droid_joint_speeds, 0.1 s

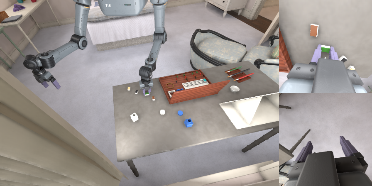R joints 22 13 7 77 41 -105 -51, 519 -439 167, 0 0 -100, 0 -100 0, 94. L joints -12 2 -5 98 -11 -86 37, 352 211 20, 0 0 -100, 36 -93 0, 29. Torso joints 548. Base. Camera 992 375 789, -62 -22 -75, -23 97 -9

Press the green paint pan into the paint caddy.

[-0.01, 0.00, 0.00, 0.01, 0.00, 0.00, 0.00, 0.00, -0.09, -0.07, 0.13, 0.29, -0.01, -0.22, -0.04, 0.80, 0.000, 0.000, 0.000, 0.00]
